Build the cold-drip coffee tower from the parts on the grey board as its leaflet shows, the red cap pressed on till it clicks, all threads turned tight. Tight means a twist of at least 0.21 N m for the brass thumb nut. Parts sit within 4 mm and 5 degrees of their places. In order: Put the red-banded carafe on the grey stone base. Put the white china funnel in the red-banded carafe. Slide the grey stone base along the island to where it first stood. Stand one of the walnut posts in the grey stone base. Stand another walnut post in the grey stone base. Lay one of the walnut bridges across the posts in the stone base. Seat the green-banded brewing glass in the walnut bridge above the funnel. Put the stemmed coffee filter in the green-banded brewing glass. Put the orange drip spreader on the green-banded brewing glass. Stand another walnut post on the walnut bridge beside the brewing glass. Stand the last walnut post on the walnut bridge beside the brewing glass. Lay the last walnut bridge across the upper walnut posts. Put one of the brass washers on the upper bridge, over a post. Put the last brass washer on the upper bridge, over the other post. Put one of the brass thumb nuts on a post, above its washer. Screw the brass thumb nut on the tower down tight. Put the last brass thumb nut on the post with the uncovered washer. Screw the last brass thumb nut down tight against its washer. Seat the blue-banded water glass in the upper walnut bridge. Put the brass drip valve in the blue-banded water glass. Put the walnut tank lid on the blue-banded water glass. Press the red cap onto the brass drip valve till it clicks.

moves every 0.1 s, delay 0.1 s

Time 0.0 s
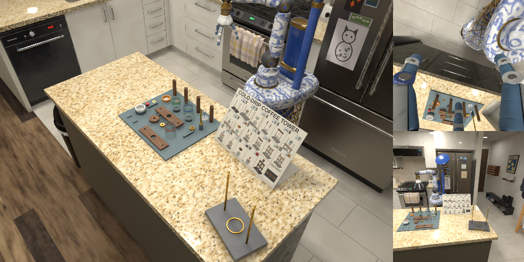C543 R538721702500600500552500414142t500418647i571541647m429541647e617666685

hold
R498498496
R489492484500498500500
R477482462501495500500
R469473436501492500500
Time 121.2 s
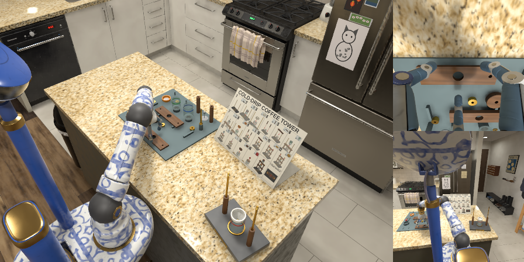C543 R435776547500600500483500599093t500445646i547527646m452527646e441685471

R500513500
hold
hold
hold
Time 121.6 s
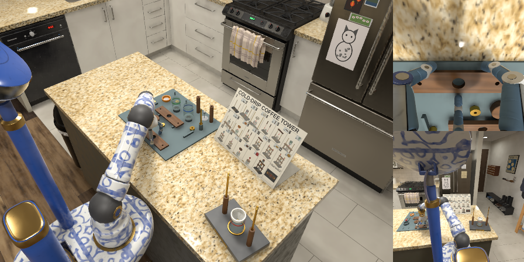C543 R435783547500600500483500599093t500445646i547527646m452527646e442687473

hold
R500500499
R500501499
R501501500
R501501500t500506500i496497500m505497500
R500501500
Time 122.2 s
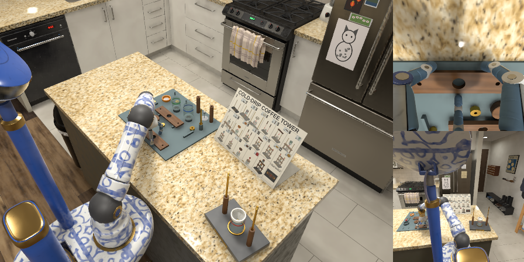C543 R435783547500600500483500599093t500445646i547527646m452527646e442687473

Ri496497500
Rt500505500i495498500m505498500
Rt500505500i495498500m505498500
Ri496498500m505498500
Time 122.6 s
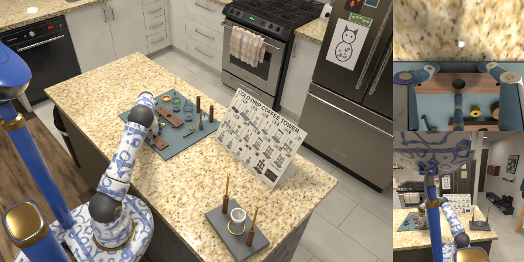C543 R435784547500600500483500599080t500453646i542524646m458524646e442687473

Rt500505500i496497500m504497500
Rt500504500i496497500m500500501
Rt500499500i496498500
R500501500i495498500
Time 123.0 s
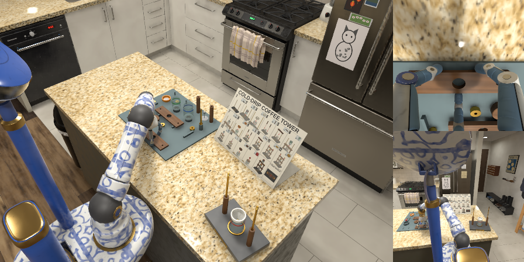C543 R435784547500600500483500599073t500457646i539522647m460523646e442687473

Rt500498500i495498500
hold
Ri499500500m501500500
Rt500504500i495498499m505497499
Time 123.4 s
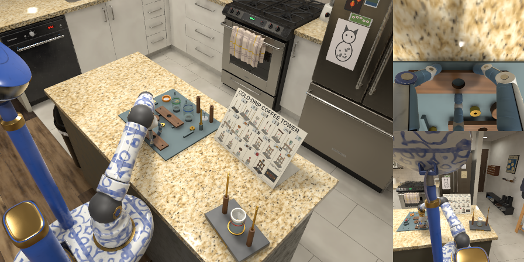C543 R435784547501600501483500598072t500455646i535520647m459523647e442687473

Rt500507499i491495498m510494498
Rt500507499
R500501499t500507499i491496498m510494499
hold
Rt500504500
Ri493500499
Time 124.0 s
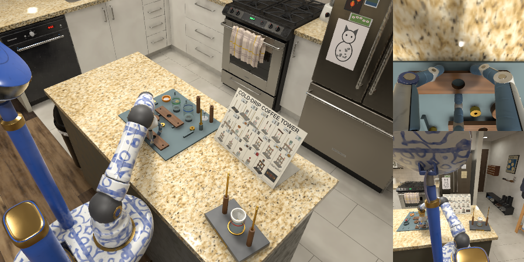C543 R435784547501600501483500598064t500461646i532515646m460523646e442687473

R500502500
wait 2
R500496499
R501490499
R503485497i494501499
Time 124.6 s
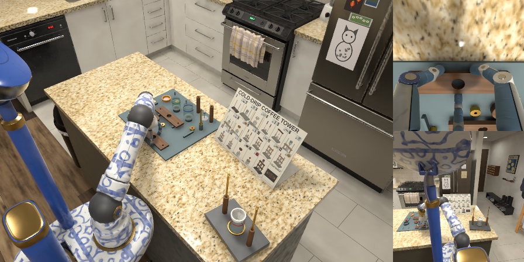C543 R435783547501600500483500598064t500461646i531515646m460523647e441687473

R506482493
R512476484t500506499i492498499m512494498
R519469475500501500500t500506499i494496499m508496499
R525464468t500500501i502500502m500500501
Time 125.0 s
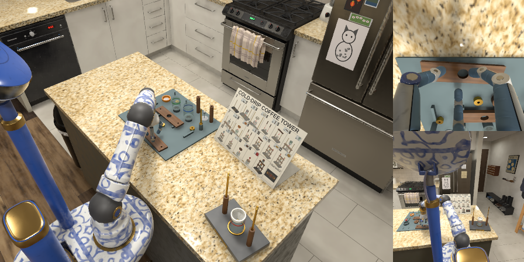C543 R439774542500600501483499599048t500465646i524515645m471517645e443682468

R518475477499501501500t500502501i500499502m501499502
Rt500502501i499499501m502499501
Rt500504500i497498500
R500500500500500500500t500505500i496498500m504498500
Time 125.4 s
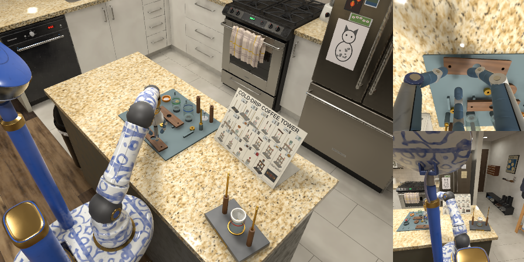C543 R444766535500600500484500599043t500468646i523513646m473515647e445673459

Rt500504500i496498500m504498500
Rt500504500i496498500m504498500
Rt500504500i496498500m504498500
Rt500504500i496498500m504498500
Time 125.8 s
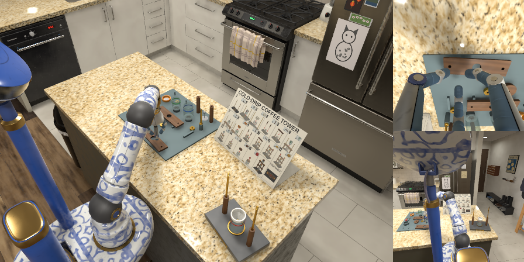C543 R445766535500600501484499599034t500473646i519511646m478513646e445673459

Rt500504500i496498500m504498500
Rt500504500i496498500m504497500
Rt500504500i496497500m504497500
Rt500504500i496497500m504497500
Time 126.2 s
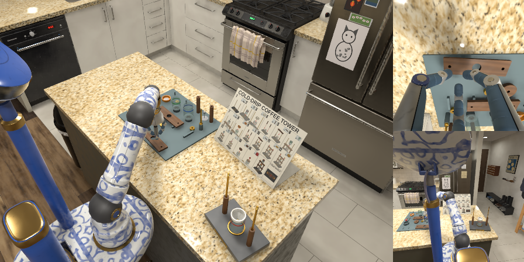C543 R445766535500600501484499599024t500478646i515509646m482511646e445673459

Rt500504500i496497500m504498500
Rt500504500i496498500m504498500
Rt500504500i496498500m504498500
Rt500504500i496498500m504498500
